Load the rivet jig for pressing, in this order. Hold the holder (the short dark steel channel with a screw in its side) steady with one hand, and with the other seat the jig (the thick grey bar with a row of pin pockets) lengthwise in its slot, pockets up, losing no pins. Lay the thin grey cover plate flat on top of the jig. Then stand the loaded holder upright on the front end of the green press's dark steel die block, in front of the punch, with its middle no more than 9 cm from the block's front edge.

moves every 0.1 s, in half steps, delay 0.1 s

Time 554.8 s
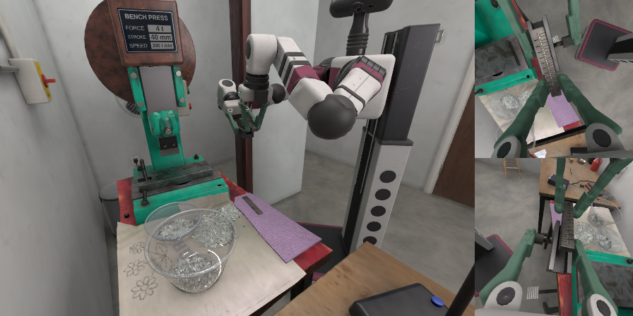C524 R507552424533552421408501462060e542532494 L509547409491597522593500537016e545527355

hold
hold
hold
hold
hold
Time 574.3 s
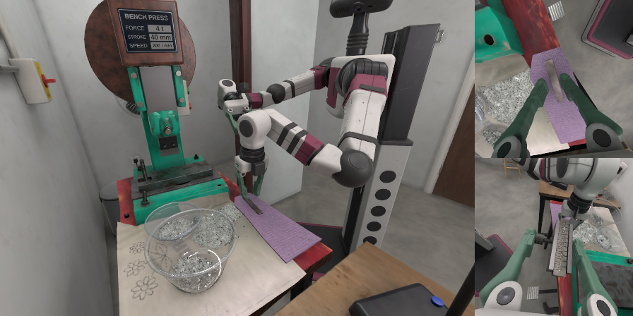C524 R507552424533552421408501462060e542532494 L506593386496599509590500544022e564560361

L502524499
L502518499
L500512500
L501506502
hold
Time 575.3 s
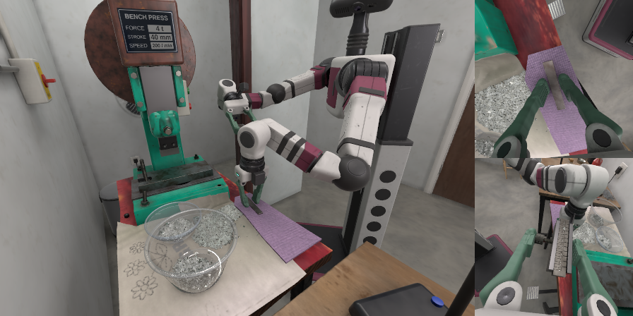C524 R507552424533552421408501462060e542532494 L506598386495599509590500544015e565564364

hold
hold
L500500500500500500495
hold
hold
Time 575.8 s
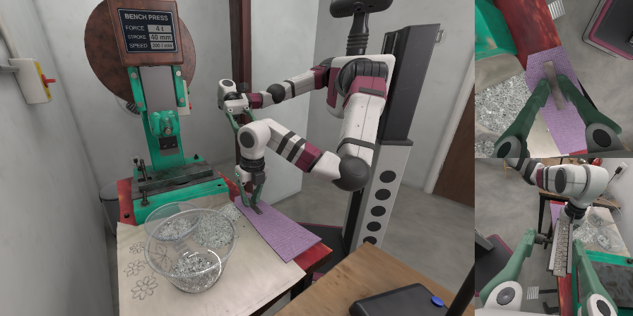C524 R507552424533552421408501462060e542532494 L506598386496599509590500544014e565564364

hold
hold
hold
hold
hold
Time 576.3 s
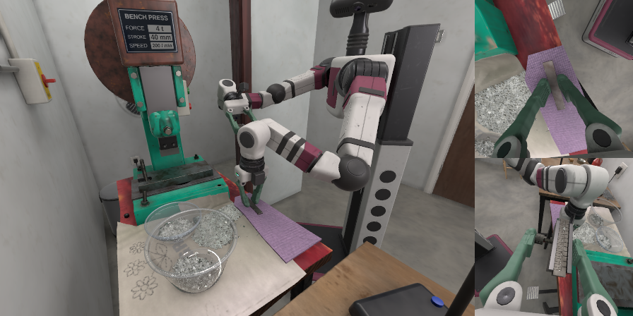C524 R507552424533552421408501462060e542532494 L506598386496599509590500544014e565564364

hold
hold
hold
hold
hold
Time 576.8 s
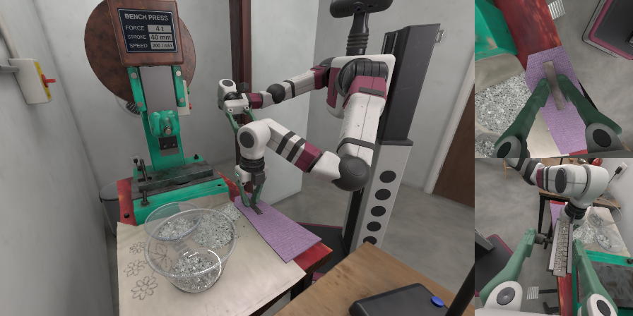C524 R507552424533552421408501462060e542532494 L506598386496599509590500544014e565564364

hold
hold
hold
hold
L501492502
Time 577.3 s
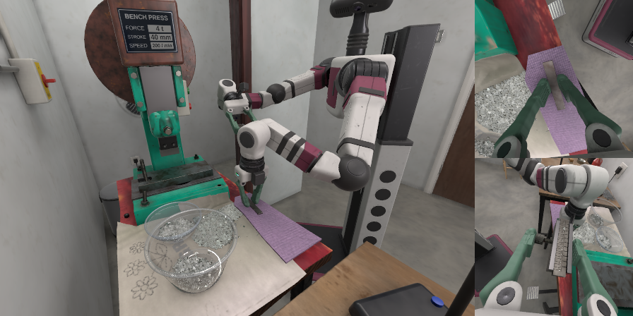C524 R507552424533552421408501462060e542532494 L506598386496599509590500544014e565564364

L501482502
L502476499
L502476499
L501484502
hold
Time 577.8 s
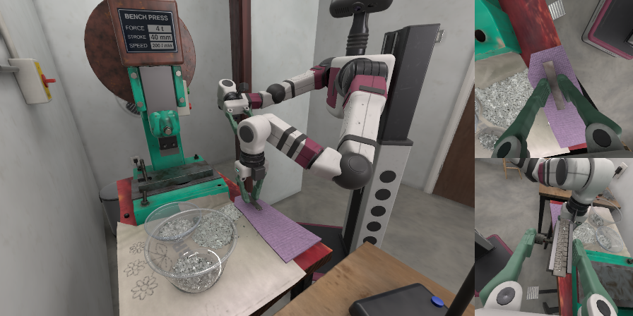C524 R507552424533552421408501462060e542532494 L506594385495599509590500544014e564560361

hold
hold
hold
hold
hold
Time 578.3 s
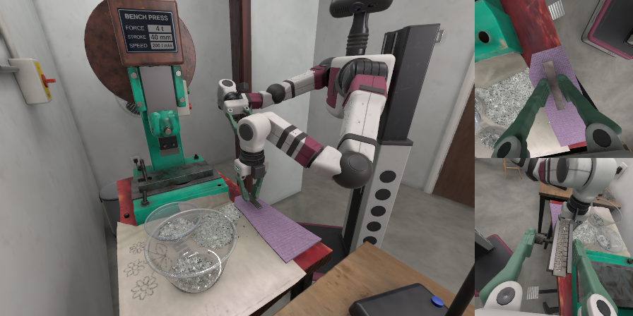C524 R507552424533552421408501462060e542532494 L506594386496599509590500544014e564560361

hold
hold
hold
hold
hold
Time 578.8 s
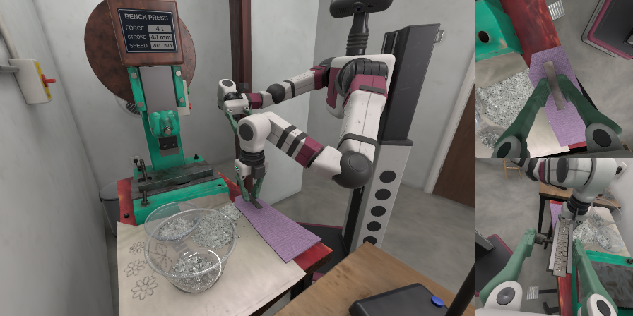C524 R507552424533552421408501462060e542532494 L506594386496599509590500544014e564560361

hold
hold
hold
hold
hold
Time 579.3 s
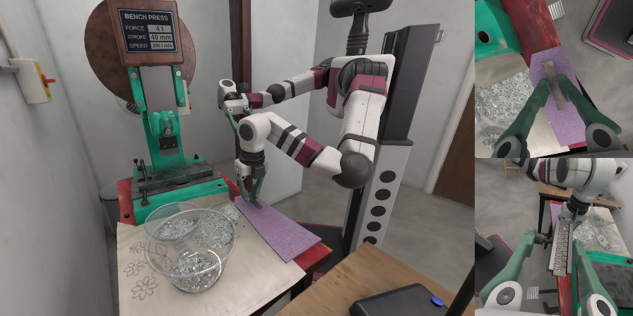C524 R507552424533552421408501462060e542532494 L506594386496599509590500544014e564560361

hold
hold
hold
hold
hold
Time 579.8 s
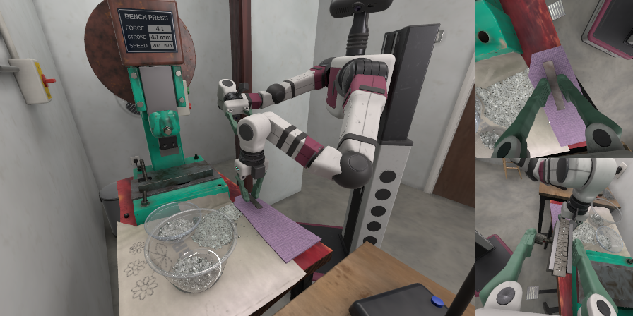C524 R507552424533552421408501462060e542532494 L506594386496599509590500544014e564560361

hold
hold
hold
hold
hold
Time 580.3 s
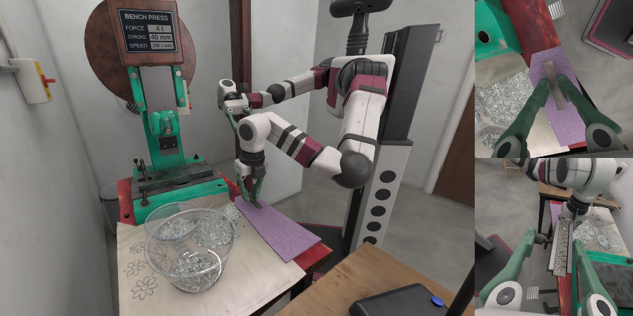C524 R507552424533552421408501462060e542532494 L506594386496599509590500544014e564560361

hold
hold
hold
hold
hold
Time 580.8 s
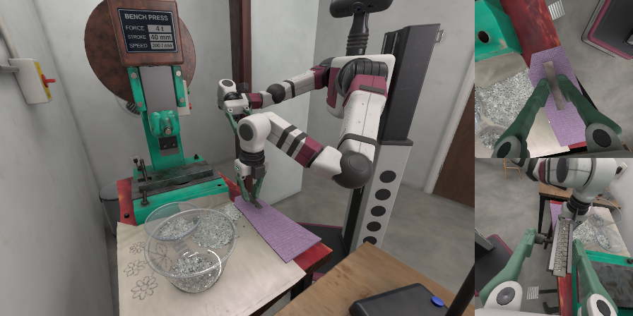C524 R507552424533552421408501462060e542532494 L506594386496599509590500544014e564560361

hold
hold
hold
hold
hold
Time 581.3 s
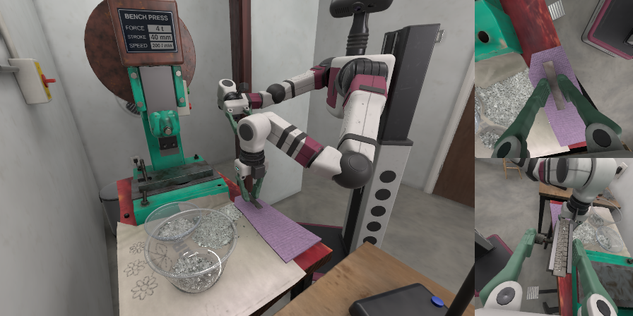C524 R507552424533552421408501462060e542532494 L506594386496599509590500544014e564560361

hold
hold
hold
hold
hold
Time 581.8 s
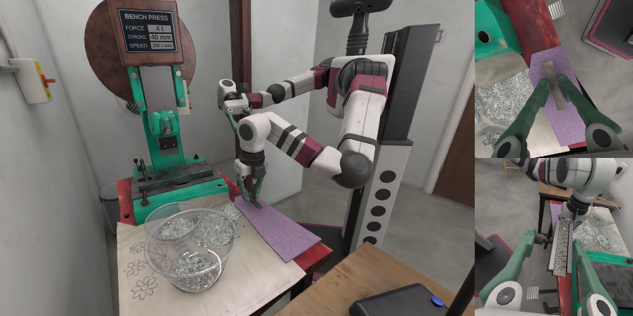C524 R507552424533552421408501462060e542532494 L506594386496599509590500544014e564560361

hold
hold
hold
hold
hold
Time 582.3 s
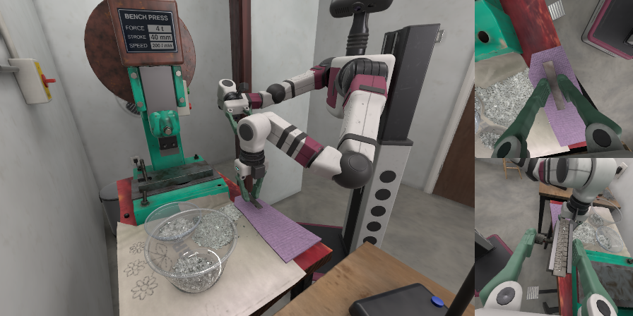C524 R507552424533552421408501462060e542532494 L506594386496599509590500544014e564560361

hold
hold
hold
hold
hold
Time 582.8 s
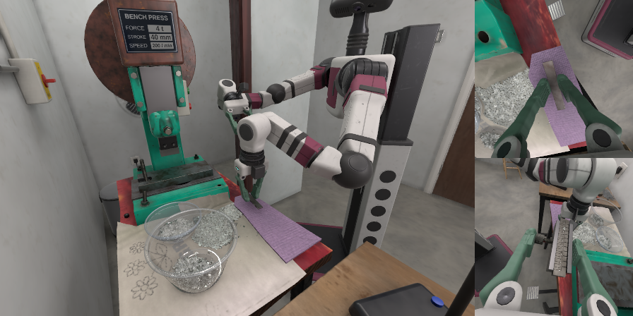C524 R507552424533552421408501462060e542532494 L506594386496599509590500544014e564560361

hold
hold
hold
hold
hold
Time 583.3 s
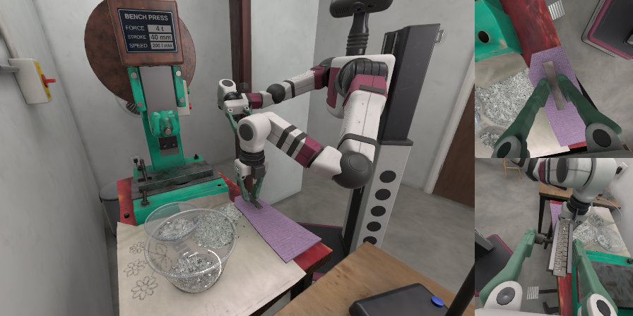C524 R507552424533552421408501462060e542532494 L506594386496599509590500544014e564560361

hold
hold
hold
hold
hold
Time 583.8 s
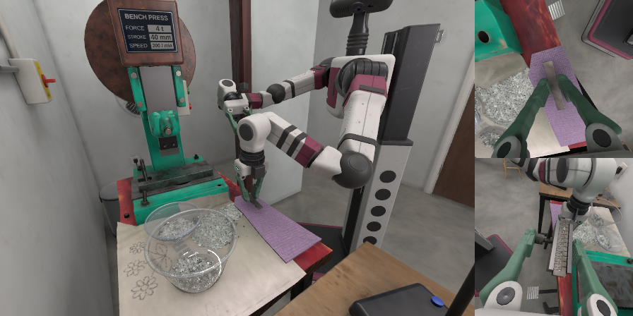C524 R507552424533552421408501462060e542532494 L506594386496599509590500544014e564560361

hold
hold
hold
hold
hold
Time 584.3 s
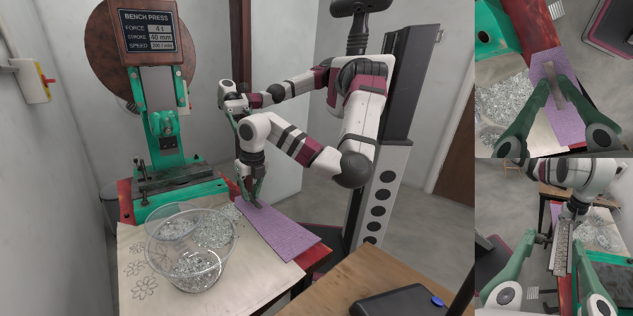C524 R507552424533552421408501462060e542532494 L506594386496599509590500544014e564560361

hold
hold
hold
hold
hold
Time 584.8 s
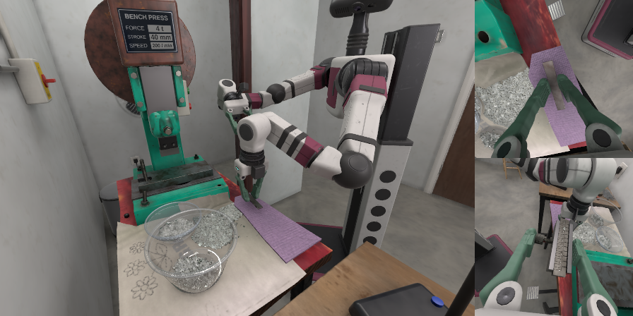C524 R507552424533552421408501462060e542532494 L506594386496599509590500544014e564560361

hold
hold
hold
hold
hold
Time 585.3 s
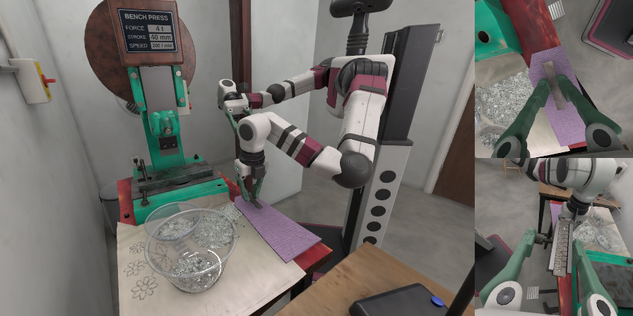C524 R507552424533552421408501462060e542532494 L506594386496599509590500544014e564560361

hold
hold
hold
hold
hold
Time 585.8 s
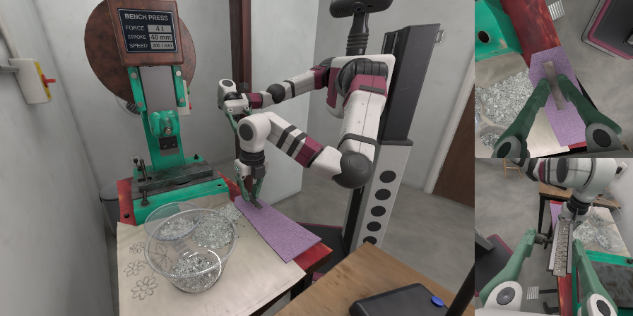C524 R507552424533552421408501462060e542532494 L506594386496599509590500544014e564560361

hold
hold
hold
hold
hold
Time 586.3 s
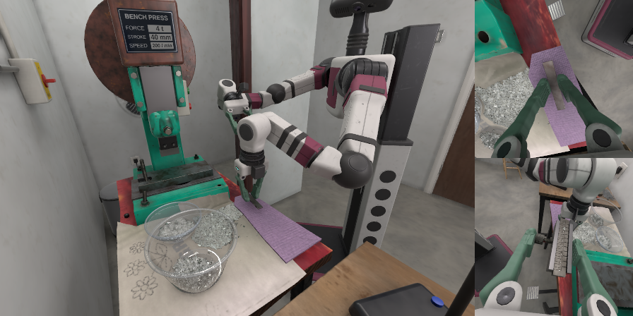C524 R507552424533552421408501462060e542532494 L506594386496599509590500544014e564560361

hold
hold
hold
hold
hold
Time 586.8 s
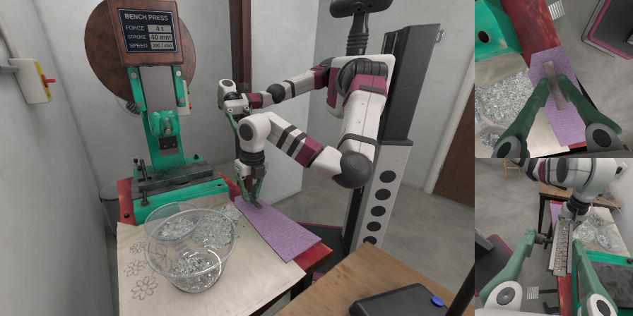C524 R507552424533552421408501462060e542532494 L506594386496599509590500544014e564560361

hold
hold
hold
hold
hold
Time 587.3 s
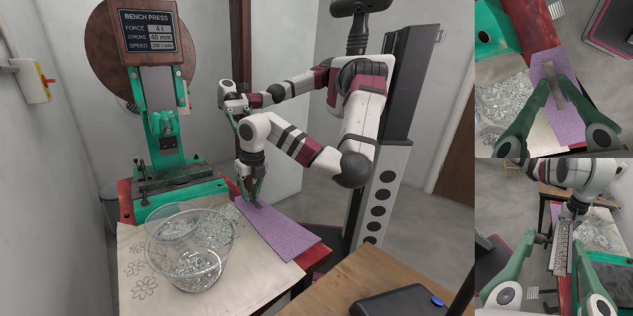C524 R507552424533552421408501462060e542532494 L506594386496599509590500544014e564560361

hold
hold
hold
hold
hold
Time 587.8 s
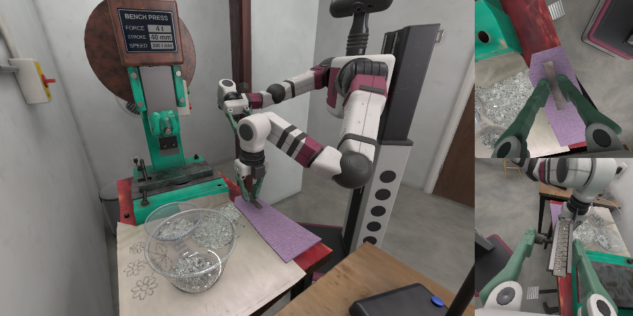C524 R507552424533552421408501462060e542532494 L506594386496599509590500544014e564560361

hold
hold
hold
hold
hold
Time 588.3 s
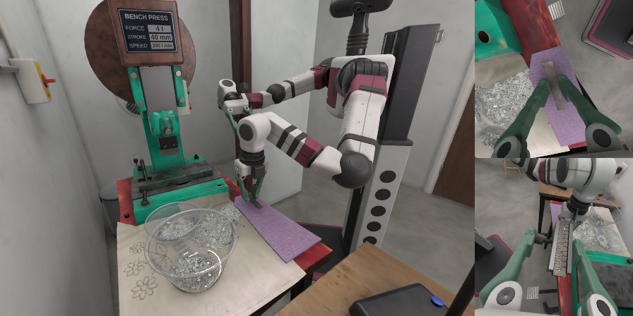C524 R507552424533552421408501462060e542532494 L506594386496599509590500544014e564560361

hold
hold
hold
hold
hold
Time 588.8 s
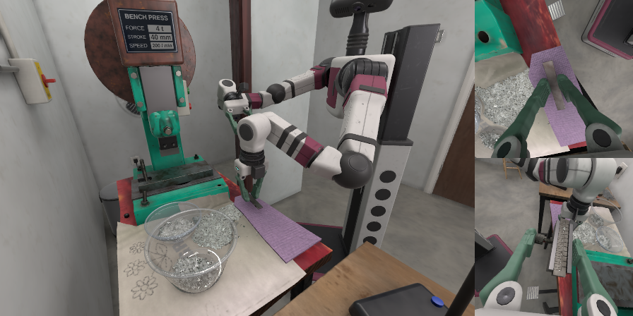C524 R507552424533552421408501462060e542532494 L506594386496599509590500544014e564560361

hold
hold
hold
hold
hold
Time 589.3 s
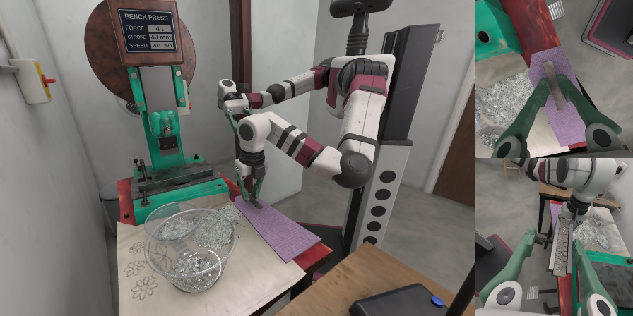C524 R507552424533552421408501462060e542532494 L506594386496599509590500544014e564560361

hold
hold
hold
hold
hold
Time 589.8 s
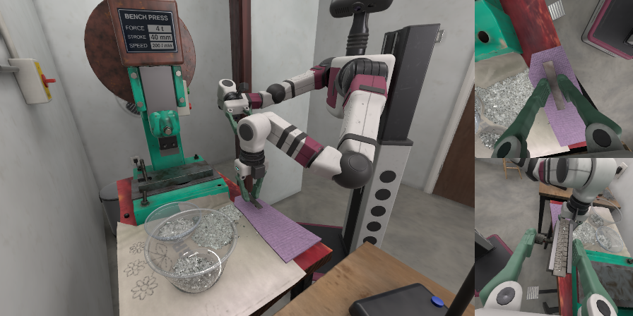C524 R507552424533552421408501462060e542532494 L506594386496599509590500544014e564560361

hold
hold
hold
hold
hold
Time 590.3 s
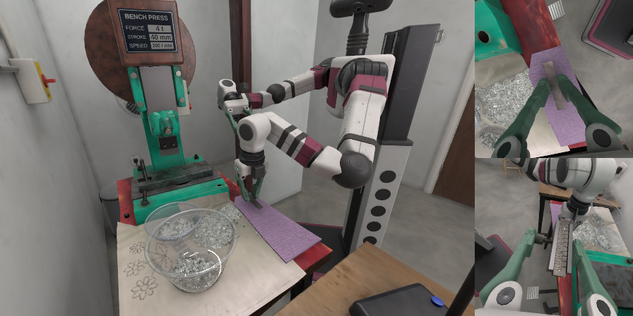C524 R507552424533552421408501462060e542532494 L506594386496599509590500544014e564560361

hold
hold
hold
hold
hold
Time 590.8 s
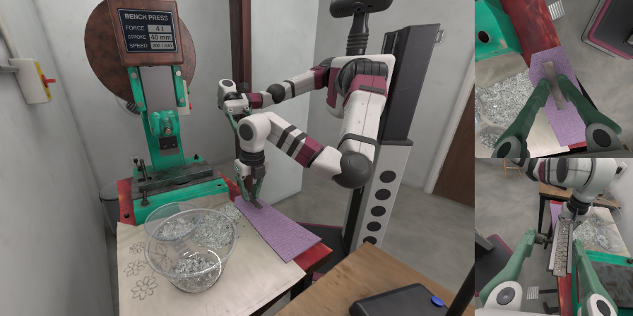C524 R507552424533552421408501462060e542532494 L506594386496599509590500544014e564560361

hold
hold
hold
hold
hold
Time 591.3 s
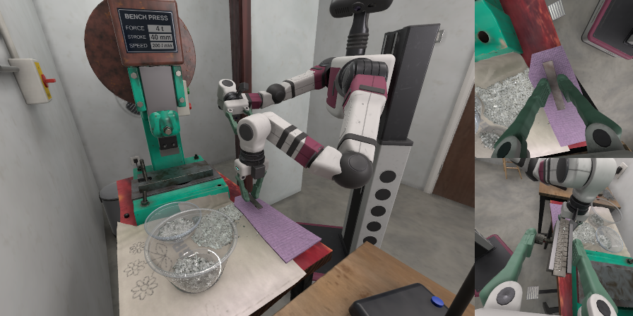C524 R507552424533552421408501462060e542532494 L506594386496599509590500544014e564560361

hold
hold
R503488500501498502500 L501484502501500502500
R504480502505496503500 L503468503
R507474502508496504500 L504450505504500502500
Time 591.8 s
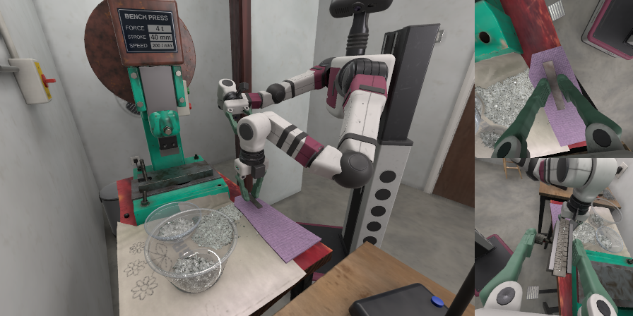C524 R507551424534553422408501461060e541530493 L506592386495599510590500544014e563557359

R508470501509496505500 L504434505507500502500
R508466501508494506500 L505422506507500502500
R508466501507494505500 L505416509507500502500
R507472502507496505500 L505414512507500502500
R505480503505496503500 L503414513508500504500
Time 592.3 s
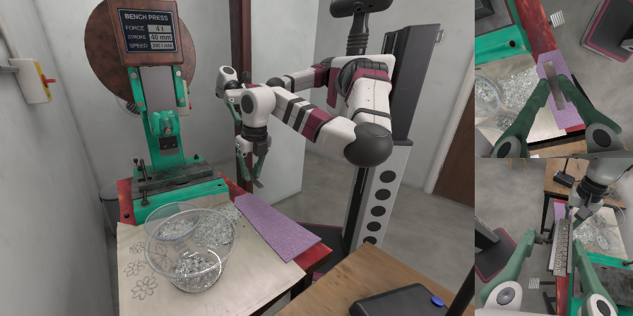C524 R509543424534561429410500457060e540524492 L507572387493599514590500544014e562531346

L500416516508502504500
R501494502 L500416518508502504500
L497416521508500504500
L496416524508500501500
L497420531508500501500
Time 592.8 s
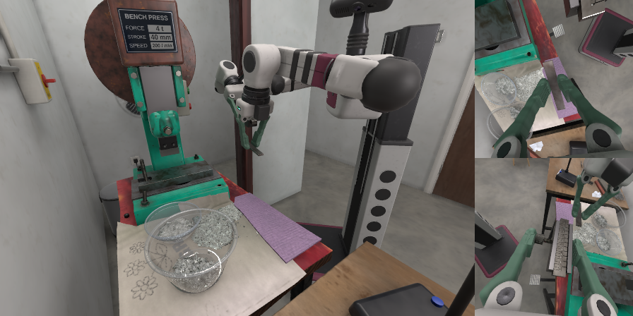C524 R509542424535563430410500455060e540522492 L506549392489597520590501544014e561509345

L498428541507502502500
L503448557505502503500
L510468569504500502500
L515486568
L514498558
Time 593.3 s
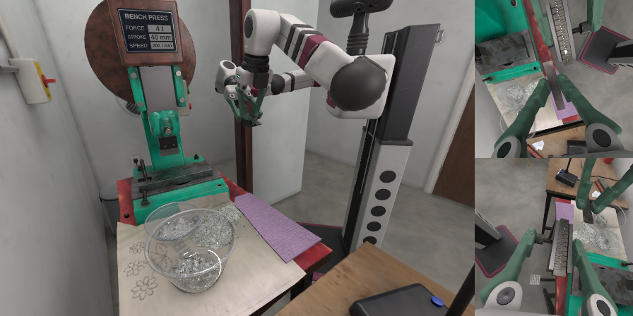C524 R509542424535563430410500455060e540522492 L507535406487596525590500544014e546516352

L511502545
L510502531
L506502516
hold
hold
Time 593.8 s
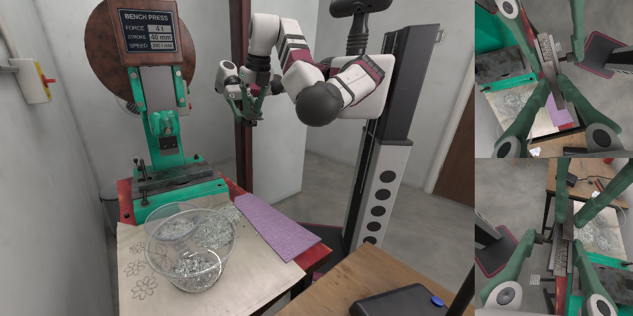C524 R509542424535563430410500456060e540522492 L509536415488596525590500544014e539522358

hold
hold
hold
hold
L503500500
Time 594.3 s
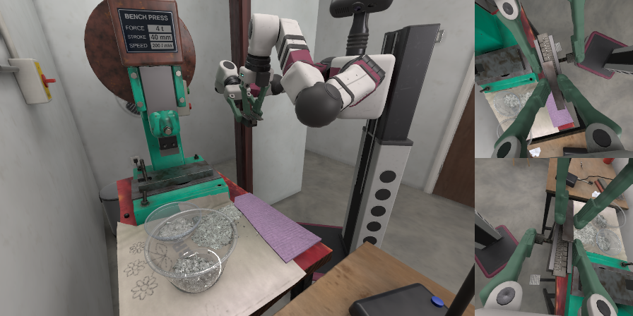C524 R509542424535563430410500455060e540522492 L509536415488596526590500544014e539522358

hold
L503498500
hold
hold
hold
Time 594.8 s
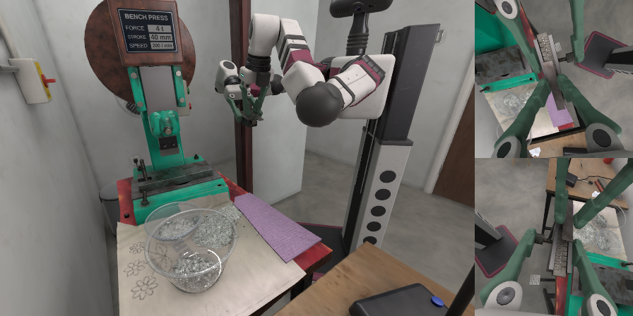C524 R509542424535563430410500455060e540522492 L509536415488596526590500544014e539522358

hold
hold
hold
hold
hold
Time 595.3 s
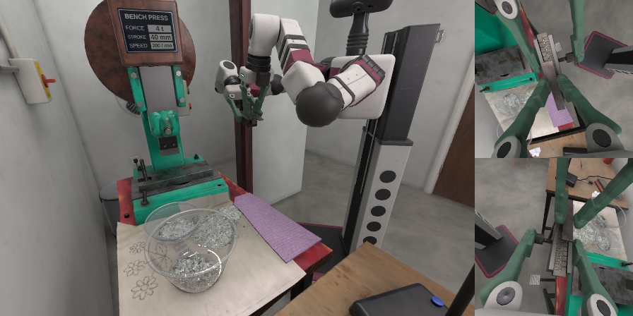C524 R509542424535563430410500456060e540522492 L509536415488596526590500544014e539522358

hold
hold
hold
hold
hold
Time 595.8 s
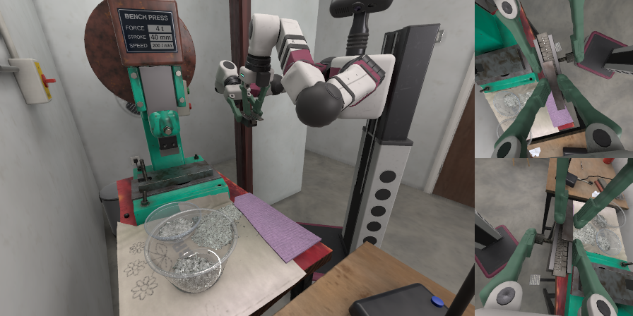C524 R509542424535563430410500456060e540522492 L509536415488596526590500544014e539522358

hold
hold
hold
hold
hold
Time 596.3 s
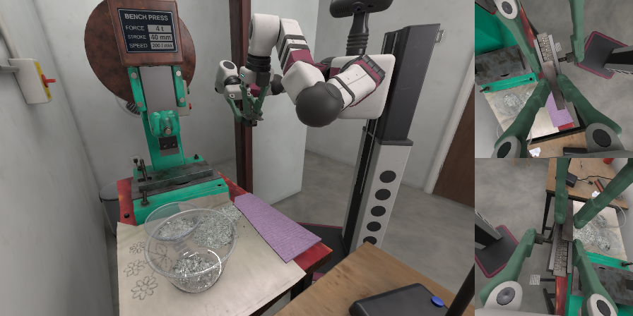C524 R509542424535563430410500456060e540522492 L509536415488596526590500544014e539522358

hold
hold
L501504504
L499510506
L499512506
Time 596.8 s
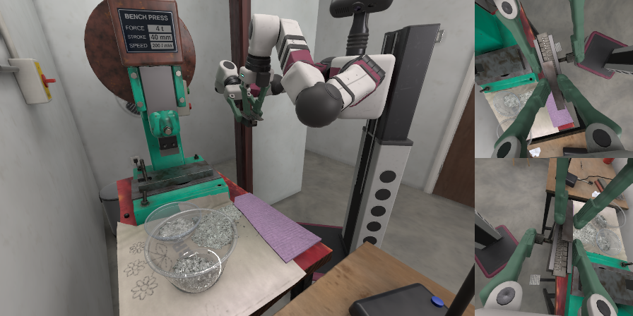C524 R509542424535563430410500456060e540522492 L509537416488596526590500544014e539523359

L501512504
L503510503
L503506503
L501502502
L501502502500500500510
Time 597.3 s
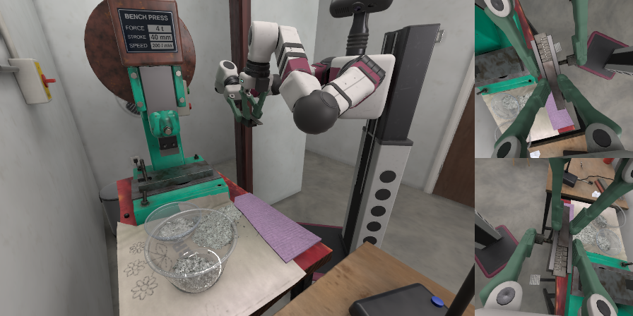C524 R509542424535563430410501456060e540522492 L509539416488596526590500544014e539526360

L501500502500500500507
hold
hold
hold
hold
